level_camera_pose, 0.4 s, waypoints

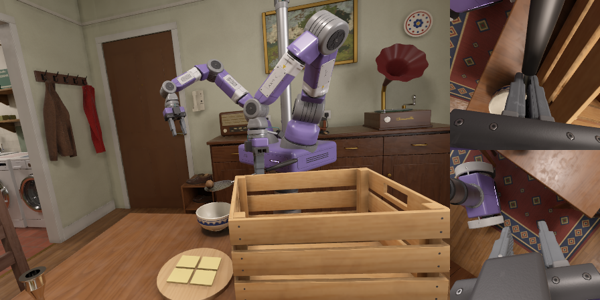R -224 85 1081, 20 93 -31, -85 0 -53, 40. L 101 228 784, -4 99 -10, 13 -10 -99, 8. Camera 418, -2 17 99, 100 9 0
R444521520520593469415500447040 L525557446496599490513490401008

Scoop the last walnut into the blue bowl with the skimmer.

L526567446508599489511488401000
